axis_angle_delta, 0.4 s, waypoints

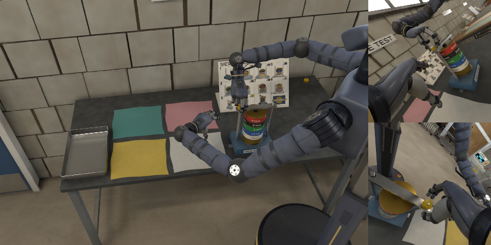R 502 53 288, 0 1 -100, -75 66 1, 45, tips 15 16 124, 24 76 125, 6 77 125, -10 40 66, -22 39 60. L 553 206 223, 2 -57 -82, -3 82 -58, 96, tips 15 12 123, 21 -106 124, 4 -106 125, -13 -107 122, -28 -104 102. Base. Camera -143 1088 1324, 51 -51 -69, -73 -69 -3

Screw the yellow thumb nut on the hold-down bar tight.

right position: 0.0 0.0 -0.1; rotation: -0.72 -0.33 -0.61 0.2; gripper: 4.5; thumb: 0.0 0.0 0.0; middle: 0.0 0.0 0.0; ring: 0.0 0.0 0.0; little: 0.0 0.0 0.0
left index: 0.0 0.0 0.0; middle: 0.0 0.0 0.0
